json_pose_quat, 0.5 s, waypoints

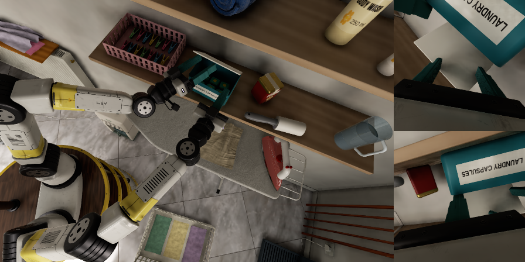R 845 267 94, 61 80 0, -80 61 0, 0. L 776 362 144, 86 49 17, -39 83 -39, 80. Camera 641 -79 645, 14 35 -93, 99 -13 10
{"right": {"position": [0.845, 0.267, 0.094], "rotation": [0.633, -0.314, 0.634, 0.314], "gripper": 0.000}, "left": {"position": [0.776, 0.362, 0.144], "rotation": [0.763, -0.287, 0.577, 0.041], "gripper": 0.080}}

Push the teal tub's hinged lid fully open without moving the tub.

{"right": {"position": [0.844, 0.267, 0.088], "rotation": [0.633, -0.315, 0.633, 0.315]}, "left": {"position": [0.806, 0.377, 0.187], "rotation": [0.764, -0.286, 0.577, 0.041]}}
